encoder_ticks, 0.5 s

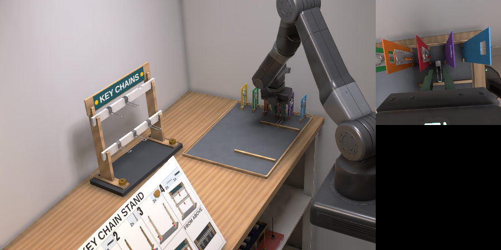R joints 30 50 92 -25 33 81, 466 -364 49, 0 -26 -97, -100 2 0, 23. Torso joints 489. Base. Camera -242 1352 1107, 47 -72 -51, -86 -51 -8
2392,2620,3091,1765,2420,2975,23,489,0,0,2048

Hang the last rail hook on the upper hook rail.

2402,2660,3089,1738,2383,2997,23,489,0,0,2048
